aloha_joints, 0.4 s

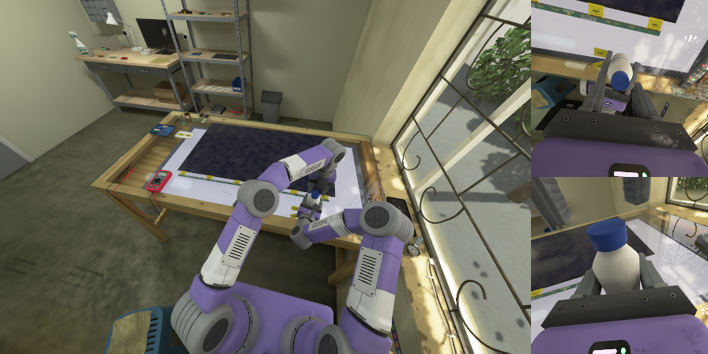R joints 6 58 21 125 21 -90 144, 555 -98 96, 96 -19 -20, -19 -98 0, 60. L joints -20 63 28 49 -41 87 -134, 534 -94 193, 0 0 -100, 1 -100 0, 47. Torso joints 272. Camera 46 18 808, 63 15 -76, 23 -97 0
[-0.357, 1.095, 0.496, 0.858, -0.717, 1.520, -2.347, 0.51, 0.113, 1.015, 0.365, 2.186, 0.359, -1.575, 2.513, 0.63, 0.272]

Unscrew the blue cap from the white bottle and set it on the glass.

[-0.327, 1.108, 0.521, 0.909, -0.750, 1.474, -2.540, 0.51, 0.113, 1.015, 0.366, 2.186, 0.359, -1.576, 2.513, 0.58, 0.272]
